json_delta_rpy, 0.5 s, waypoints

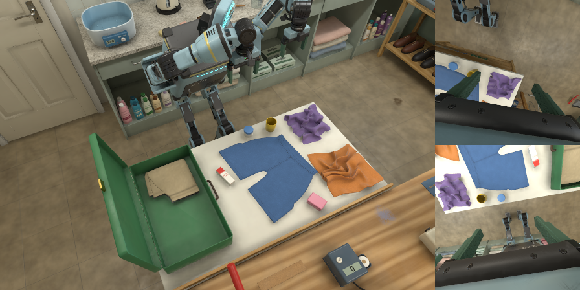R 431 24 393, 0 0 -100, 0 -100 0, 110. L 333 362 330, 0 0 -100, 0 100 0, 110. Base. Camera 1244 -496 1240, -53 25 -81, 46 88 -3

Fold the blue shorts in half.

{"right": {"position": {"x": 0.2, "y": 0.0, "z": -0.1}}, "left": {"position": {"x": 0.2, "y": -0.1, "z": -0.1}}, "base": {"forward": 14.7, "left": 28.1, "turn_left": -2.4}}
